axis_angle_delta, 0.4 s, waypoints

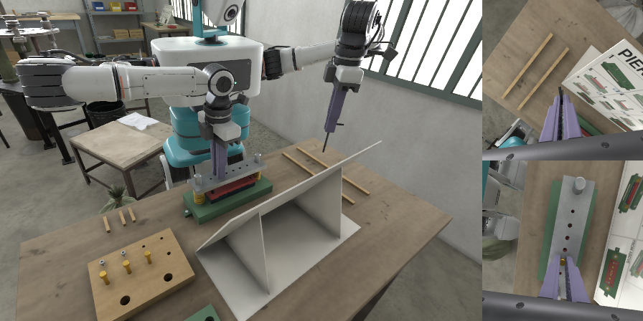R 327 -83 112, 0 0 -100, 98 17 0, 11. L 411 212 238, 1 0 -100, 83 -56 1, 4. Base. Camera 836 -284 539, -72 38 -58, 44 90 4

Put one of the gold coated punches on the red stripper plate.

right position: 0.0 0.0 -0.2; rotation: 0.72 0.67 -0.16 0.3; gripper: 2.5
left position: 0.0 0.0 0.0; gripper: 0.0
base: 0.0 0.0 0.0
